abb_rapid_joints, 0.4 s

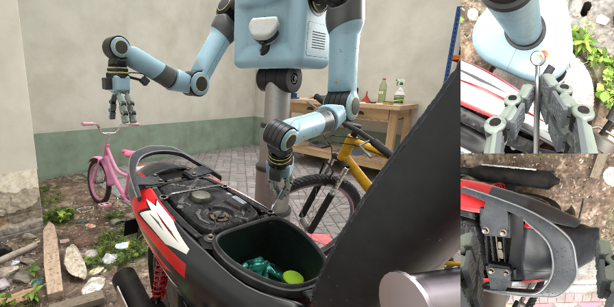R joints 29 0 86 0 -114 0, 515 -241 926, 0 0 -100, 0 -100 0, 104. L joints -6 4 91 21 -111 23, 223 203 738, -45 -28 -85, -37 92 -10, 6. Torso joints 536. Camera 946 731 1057, -68 -70 -22, -72 69 3
T_ROB_R: MoveAbsJ [29.3,0.0,85.8,0.0,-114.4,0.0], vmax, fine, tool0;
T_ROB_R: g_MoveTo 104.0;
T_ROB_L: MoveAbsJ [-5.7,3.9,90.5,21.1,-111.3,22.8], vmax, fine, tool0;
T_ROB_L: g_MoveTo 6.0;
Set_torso [536.0];

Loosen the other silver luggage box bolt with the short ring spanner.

T_ROB_L: MoveAbsJ [-6.3,3.6,90.6,20.7,-110.8,22.6], vmax, fine, tool0;
T_ROB_L: g_MoveTo 0.0;
